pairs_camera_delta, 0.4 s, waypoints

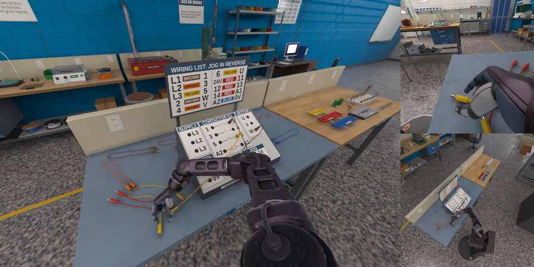R -135 315 542, 9 99 -13, -99 7 -11, 14, tips 13 20 105, 12 59 105, 5 36 62, -8 33 56, -18 33 51. Base. Head -43 35. Camera 610, 0 -82 -58

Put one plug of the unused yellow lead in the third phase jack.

position x=-16 y=+30 z=+8 rotation rx=-0.2 ry=-1.4 rz=+1.8 grip=-7 thumb thumb_x=+0 thumb_y=+8 thumb_z=-1 index index_x=+0 index_y=-5 index_z=-1 middle middle_x=+0 middle_y=+0 middle_z=+0 ring ring_x=+0 ring_y=+0 ring_z=-1 little little_x=+1 little_y=+0 little_z=+0 | base forward=+0 left=+0 turn_left=+0.0 | head pan=+0.2 tilt=+0.1
